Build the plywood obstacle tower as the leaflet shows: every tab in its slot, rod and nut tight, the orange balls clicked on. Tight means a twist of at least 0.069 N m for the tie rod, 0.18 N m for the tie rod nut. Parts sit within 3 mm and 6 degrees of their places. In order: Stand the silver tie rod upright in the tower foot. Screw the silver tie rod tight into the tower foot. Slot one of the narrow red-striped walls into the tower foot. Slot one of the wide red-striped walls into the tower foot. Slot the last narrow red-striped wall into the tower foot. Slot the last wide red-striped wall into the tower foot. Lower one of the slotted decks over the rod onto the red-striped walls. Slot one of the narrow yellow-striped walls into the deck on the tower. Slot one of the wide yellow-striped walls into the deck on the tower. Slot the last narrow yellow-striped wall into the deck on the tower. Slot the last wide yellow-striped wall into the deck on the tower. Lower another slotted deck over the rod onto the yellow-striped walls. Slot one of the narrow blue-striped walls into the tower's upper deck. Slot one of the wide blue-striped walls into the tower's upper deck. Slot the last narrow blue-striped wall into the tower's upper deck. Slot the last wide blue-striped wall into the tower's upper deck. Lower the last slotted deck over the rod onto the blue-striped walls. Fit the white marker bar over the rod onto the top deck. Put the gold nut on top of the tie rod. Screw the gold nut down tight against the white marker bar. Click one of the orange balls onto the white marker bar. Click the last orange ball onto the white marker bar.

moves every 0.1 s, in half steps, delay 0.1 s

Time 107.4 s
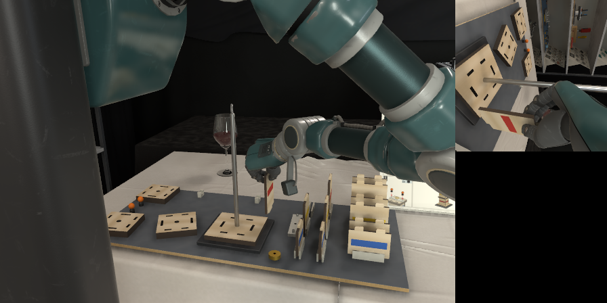C516 R518580463522570569406495535001t514539625i524555626m506556625r490542556l478542551e567531351

R449538485
hold
hold
hold
R494502499
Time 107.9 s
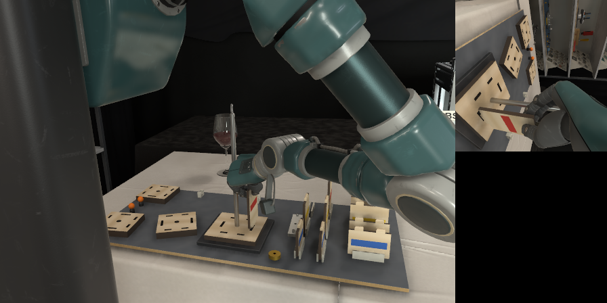C516 R510586460521570568406495535001t514539625i524555626m506556625r490542556l478542551e558539348

R491504498
R493506497
R498504499502502500500
R498506500
R498510499
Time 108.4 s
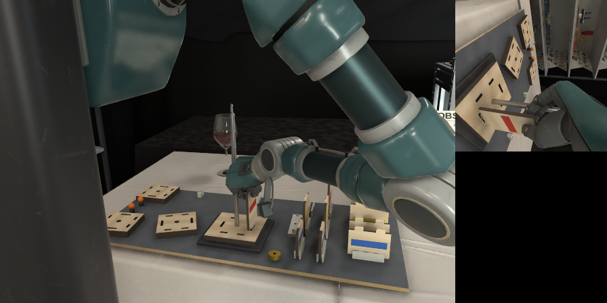C516 R509588460522569569407495535001t514539625i524555626m506556625r490542556l478542551e557540348

R498512499
R498512499
R498508499
hold
hold
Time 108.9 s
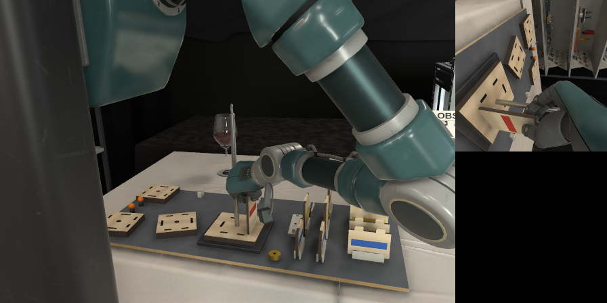C516 R509590460522569569407495535001t514539625i524555626m506556625r490542556l478542551e556541348

Rt503512496i499493498r500501500
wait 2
Rt502506498i499497499m500497498
R498498499t499500500i499500500m500499500r500499500
R498494499t500499500i500501500m500501500
R497488497t500499500i500502500m500502500
R494462491t500499500i500503500m500503500e504496491
R494438485t500498500i500503500m500503500e506494482
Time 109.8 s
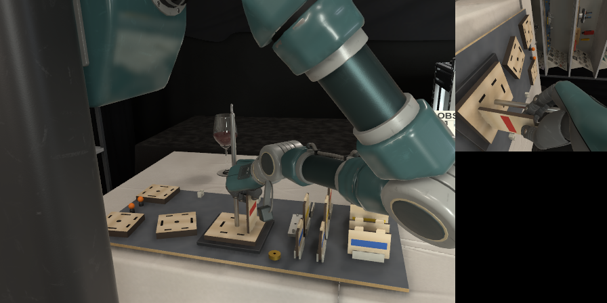C516 R509589460522569569407495535005t514536625i524556626m506557625r490542556l478542551e556541348

R508434480500508500500t500492500i500508500m500508500r500500503l500499503e501494471
R525446474500518500500m500506500r500499504
R543464471498528499500t501495500m500504500r500497505l501498506
R555478471498536499500i500502500r500499505l501499503
R561486481500538498500i500500499r500500504l500500502
